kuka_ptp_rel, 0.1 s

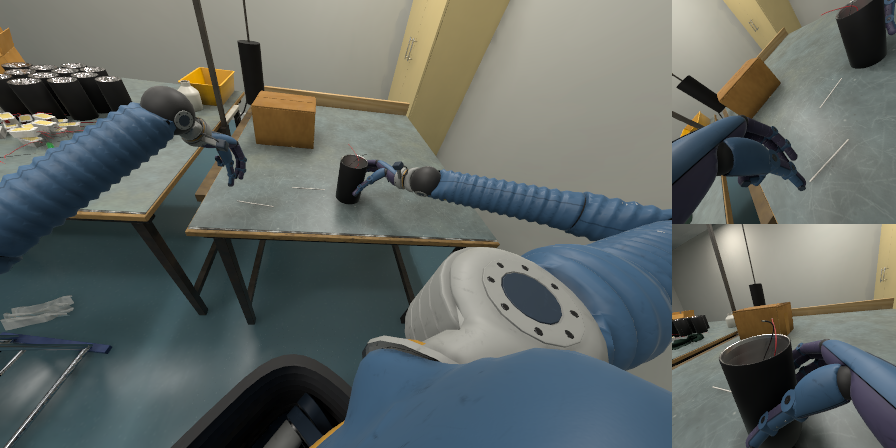R joints 100 123 -107 129 -142 11 -76, 471 -638 70, 64 52 -57, 70 -70 15, 92, tips 15 -15 141, 23 93 142, 6 90 142, -11 85 137. L joints 84 3 -69 89 65 -72 20, 681 -318 103, -6 -4 -100, -47 88 -1, 22, tips 15 -23 144, 24 -60 142, 6 -60 142, -9 -32 71. Torso joints 223. Camera 120 -71 505, 41 -58 -70, -74 -66 12

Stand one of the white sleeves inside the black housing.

R: GRIP(77.1)
L: PTP_REL {A1 -0.55, A2 -0.43, A3 -0.67, A4 -0.73, A5 -0.41, A6 0.46, A7 -1.01}
L: GRIP(22.1)
